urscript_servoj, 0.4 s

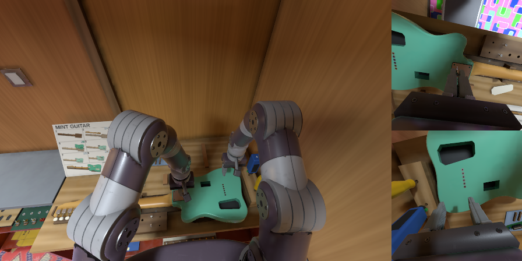R joints 4 28 20 104 0 27 -4, 436 -217 160, 1 0 -100, 0 100 0, 54. L joints -30 37 3 119 0 20 31, 365 10 151, 0 0 -100, 0 100 0, 8. Torso joints 768. Base. Camera 25 -10 848, 71 -7 -70, -10 -99 0
servoj([0.0731, 0.4969, 0.3547, 1.8140, 0.0004, 0.4641, -0.0740]) # right
rq_move(109) # right
servoj([-0.5310, 0.6454, 0.0582, 2.0852, -0.0045, 0.3503, 0.5354]) # left
rq_move(234) # left
set_torso([0.768])
set_base([0.000, 0.000, 0.0000])

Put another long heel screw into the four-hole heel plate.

servoj([0.0738, 0.4964, 0.3549, 1.8146, 0.0022, 0.4639, -0.0762]) # right
servoj([-0.5410, 0.6695, 0.0618, 2.0615, 0.0061, 0.3403, 0.5353]) # left
rq_move(255) # left
set_base([0.000, 0.000, -0.0001])
